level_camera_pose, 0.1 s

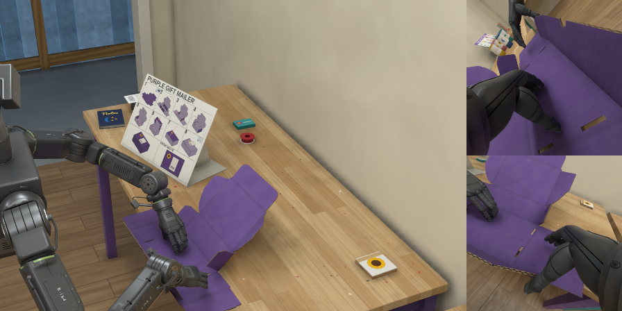R -138 1293 1513, -20 91 37, 88 0 48, 81, tips 13 -14 102, 17 88 104, 3 92 104, -10 93 101, -24 90 84. L -196 1326 1741, 6 100 3, -52 0 85, 75, tips 10 4 105, 16 -85 105, 1 -82 104, -10 -84 102, -23 -83 89. Base. Camera 2118, 0 50 87, 100 0 0
R465823628480591537588500548081t500500500i500500500m500500500r500500500l500500500 L451831685506600503448500585075t500500500i500500500m500500500r500500500l500500500 B500500500

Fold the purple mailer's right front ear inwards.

R474823636480591537588500548081i500503499m500501500 L450835685503600505449498586073t503499500i502502501m502499502l500499499
